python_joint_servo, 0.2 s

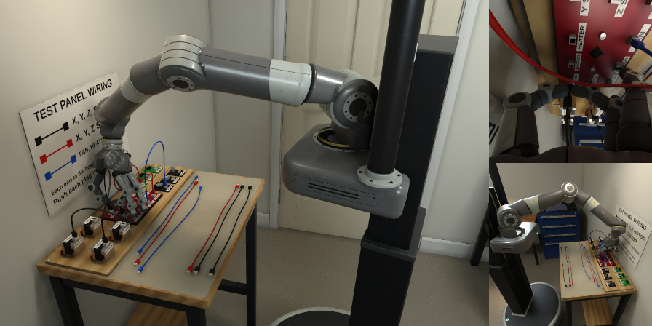R joints -37 72 -46 73 -85 -81 -15, 690 219 46, -9 31 -95, -98 -22 2, 4, tips 0 -16 160, 30 96 176, 0 12 161, -30 95 176. Torso joints 844. Base. Camera -155 898 694, 43 -78 -45, -88 -48 -1
arm.servo_j([-0.646, 1.260, -0.797, 1.268, -1.492, -1.417, -0.256])
arm.gripper.move(0.004)
arm.move_thumb(0.000, -0.016, 0.160)
arm.move_index(0.030, 0.096, 0.176)
arm.move_middle(0.000, 0.012, 0.161)
arm.move_ring(-0.030, 0.095, 0.176)
torso.move(0.844)
base.move(0.000, 0.000, 0.000)

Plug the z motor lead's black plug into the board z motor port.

arm.servo_j([-0.643, 1.268, -0.794, 1.261, -1.490, -1.412, -0.259])
arm.gripper.move(0.000)
arm.move_thumb(0.000, 0.004, 0.145)
arm.move_index(0.030, 0.094, 0.176)
arm.move_middle(0.000, -0.018, 0.140)
